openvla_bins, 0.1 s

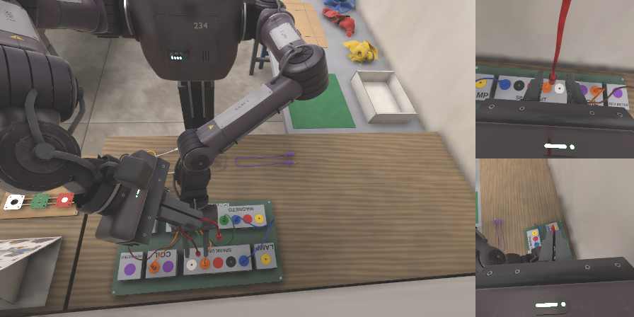R -70 92 376, 64 44 63, -9 86 -50, 2. L -106 239 632, -1 96 26, -99 3 -12, 36. Base. Camera 1722, 9 -49 -87

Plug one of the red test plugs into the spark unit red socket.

128 128 128 128 128 128 1 128 129 128 128 128 128 0 128 128 128
